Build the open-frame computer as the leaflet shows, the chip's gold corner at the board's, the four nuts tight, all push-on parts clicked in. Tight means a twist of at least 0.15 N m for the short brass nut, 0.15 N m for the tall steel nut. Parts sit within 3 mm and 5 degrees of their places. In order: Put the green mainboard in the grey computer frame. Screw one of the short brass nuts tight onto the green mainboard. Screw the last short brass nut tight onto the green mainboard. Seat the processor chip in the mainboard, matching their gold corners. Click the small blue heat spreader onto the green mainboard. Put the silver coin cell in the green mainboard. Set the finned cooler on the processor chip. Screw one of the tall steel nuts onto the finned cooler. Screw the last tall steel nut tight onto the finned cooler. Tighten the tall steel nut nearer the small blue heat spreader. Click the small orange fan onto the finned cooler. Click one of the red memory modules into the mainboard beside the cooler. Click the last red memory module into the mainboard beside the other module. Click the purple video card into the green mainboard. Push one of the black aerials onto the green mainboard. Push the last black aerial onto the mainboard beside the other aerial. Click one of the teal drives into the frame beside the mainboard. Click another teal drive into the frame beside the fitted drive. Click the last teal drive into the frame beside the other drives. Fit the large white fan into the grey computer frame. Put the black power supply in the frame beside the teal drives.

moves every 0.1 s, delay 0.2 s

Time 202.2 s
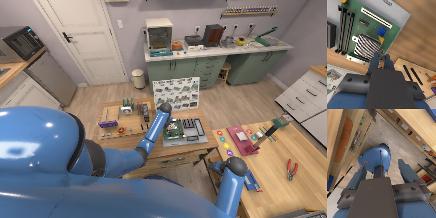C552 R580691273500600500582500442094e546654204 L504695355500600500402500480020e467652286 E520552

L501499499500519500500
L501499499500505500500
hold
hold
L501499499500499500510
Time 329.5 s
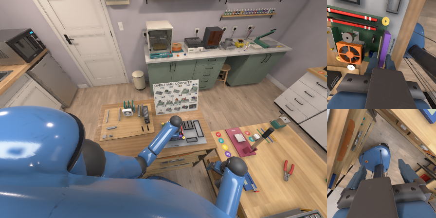C552 R579691273500600500582500442094e545654204 L519702335500600500512500401025e467654276 E520552

hold
L501499500
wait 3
L500493500
L500486500
L498477501
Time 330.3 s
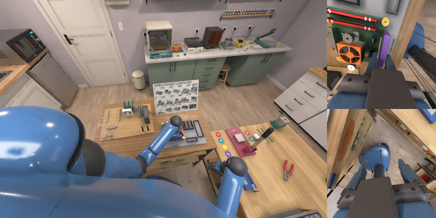C552 R580691273500600500582500442094e546654204 L519701335500600500512500401025e467654276 E520552

L494471503
L483477508
L470488514500499500500
L460496519
L454501522499499501500
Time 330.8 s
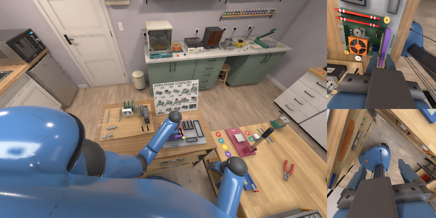C552 R579691273500600500582500442094e545654204 L511689339500600500512500401025e466654277 E520552

L451502523500498501500
L451502523500498500500
L452502523500498500500
L453502523
L455503521501499501500
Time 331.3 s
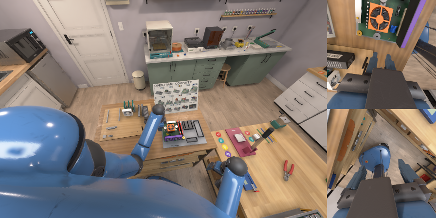C552 R580691273500600500582500442094e546654204 L485690352501600499516499401025e460654279 E520552

L460504519501498501500
L473506513
L486507507
L495505503500500501500
hold
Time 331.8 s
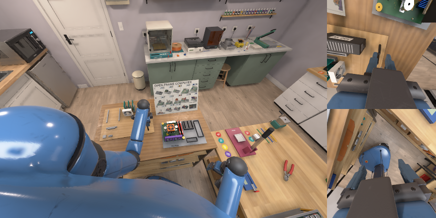C552 R580691273500600500582500442094e546654204 L468692360501600500518500402025e457653283 E520552

hold
hold
L499507500
L499515500
L500520500
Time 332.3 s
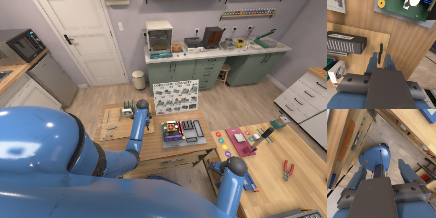C552 R579691273500600500582500442094e545654204 L467693360500600500518500402025e457653283 E520552

L500522500
L500521500
L500520500
L500518499
L500515499
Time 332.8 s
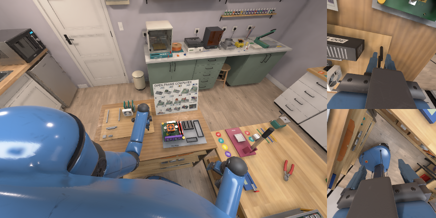C552 R579691273500600500582500442094e545654204 L467706360500600500518500402025e456654282 E520552

L500508500
L500502500
hold
L500500500500499500475
hold
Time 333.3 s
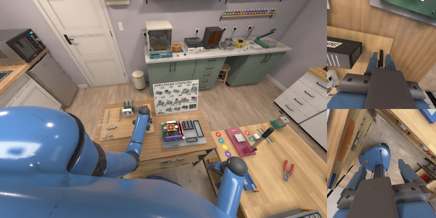C552 R580691273500600500582500442094e546654204 L467710360500600500518500402025e456654281 E520552

hold
hold
hold
hold
hold
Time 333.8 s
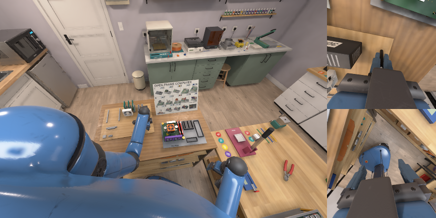C552 R580691273500600500582500442094e546654204 L467710360500600500518500402009e456654281 E520552

hold
L500493500
L501486500
L505478501
L511472502500501500500
L525476506
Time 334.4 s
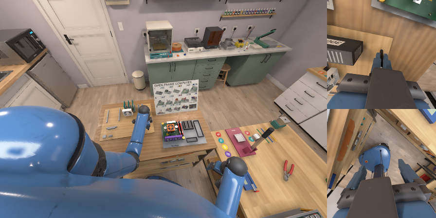C552 R580691273500600500582500442094e546654204 L469703361500600500518500402009e457654282 E520552

L538483510500501500500
L545488512500502500500
L548489513
L549489513500502499500
L549490513
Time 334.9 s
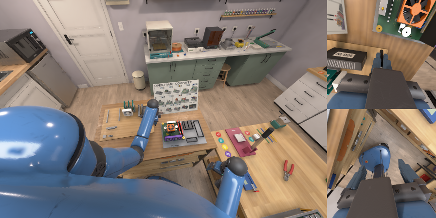C552 R579691273500600500582500442094e545654204 L491694366499600500516500401009e464650291 E520552

L549492512500502500500
L548494512
L545498512500501499500
L539502510500501499500
L527505507
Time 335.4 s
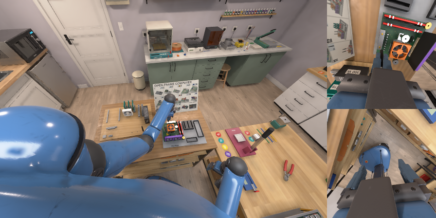C552 R579691273500600500582500442094e545654204 L515691373499600500513500401009e477642303 E520552

L514506504
L504504501
hold
L499500499500501500500
hold
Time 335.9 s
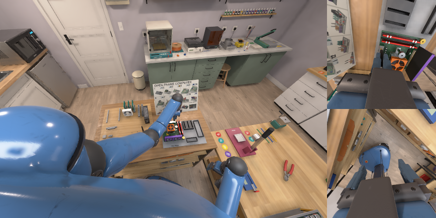C552 R580691273500600500582500442094e546654204 L523694375500600500512500401009e482639307 E520552

hold
L500503502
L500506502
L499506501
L499504500
